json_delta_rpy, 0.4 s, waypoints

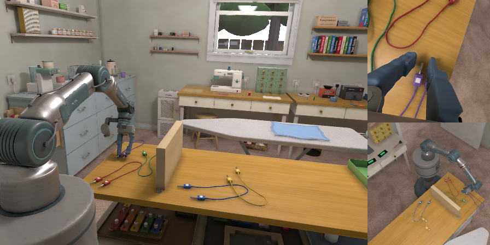R 568 -250 817, -47 16 -87, 31 95 0, 28. Base. Camera -684 -257 1382, 92 -24 -30, -24 -97 4

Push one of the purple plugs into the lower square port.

{"arm": {"position": {"x": 13.1, "y": -4.2, "z": -15.9}, "rotation": {"roll": 0.0, "pitch": -0.1, "yaw": 0.0}}}
